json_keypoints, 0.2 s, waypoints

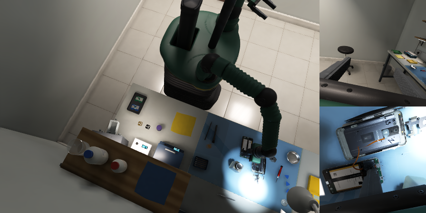R 509 -488 823, 0 0 -100, 11 -99 0, 0. L 303 402 1122, 93 -30 -19, -30 -95 2, 110. Base. Camera 24 -796 2083, -13 30 -95, 92 39 -1
{"right": {"points": [508.7, -487.8, 942.6, 507.5, -478.4, 822.5, 509.7, -498.3, 822.6]}, "left": {"points": [190.8, 438.4, 1144.9, 283.3, 340.3, 1124.1, 322.7, 464.1, 1120.8]}, "base": [0.0, 0.0, 0.000]}

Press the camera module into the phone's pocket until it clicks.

{"right": {"points": [508.4, -488.1, 936.3, 507.3, -478.5, 816.3, 509.6, -498.6, 816.3]}, "left": {"points": [190.7, 438.4, 1144.9, 283.2, 340.3, 1124.0, 322.6, 464.1, 1120.9]}, "base": [0.1, 0.0, 0.000]}
